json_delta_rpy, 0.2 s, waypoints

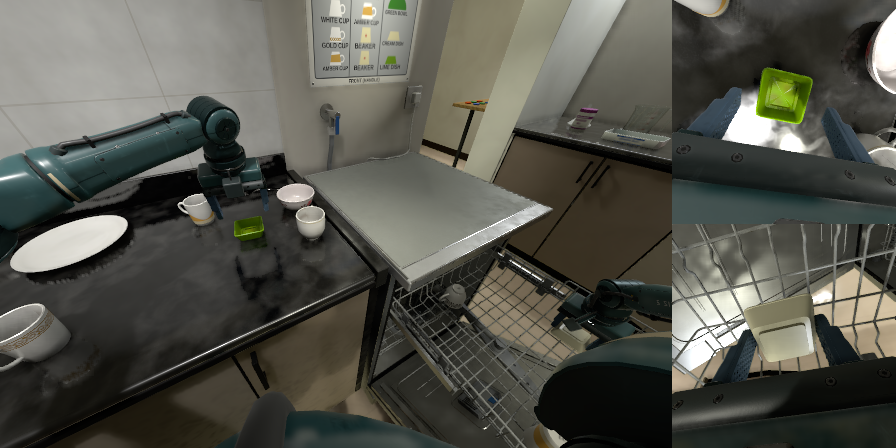R 255 -721 621, 4 -21 -98, 96 27 -1, 66. L 594 83 939, 25 3 -97, 11 -99 -1, 91. Base. Head -14 37. Camera 114 -21 1226, 78 -19 -60, -24 -97 0

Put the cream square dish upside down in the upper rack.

{"right": {"position": {"x": 0.5, "y": -0.1, "z": -3.8}, "rotation": {"roll": -0.1, "pitch": -0.1, "yaw": -0.1}, "grip": 0.58}, "left": {"position": {"x": -0.1, "y": 0.1, "z": 0.1}}, "base": {"forward": -0.1, "left": 0.0, "turn_left": 0.0}, "head": {"pan": 0.1, "tilt": 0.0}}
